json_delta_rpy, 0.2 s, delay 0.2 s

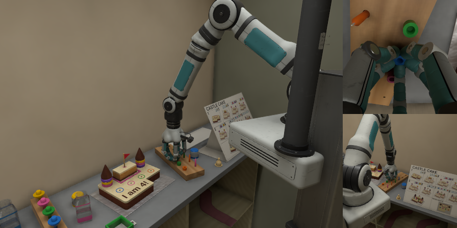R 477 272 904, 0 0 -100, 52 85 0, 12, tips 0 -14 146, 13 -3 145, 9 11 144, -9 11 146, -14 -5 144. Camera -439 674 1441, 87 -37 -31, -40 -92 -1

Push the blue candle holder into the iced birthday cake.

{"arm": {"position": {"x": -4.6, "y": 9.7, "z": 34.4}, "grip": 0.00}}
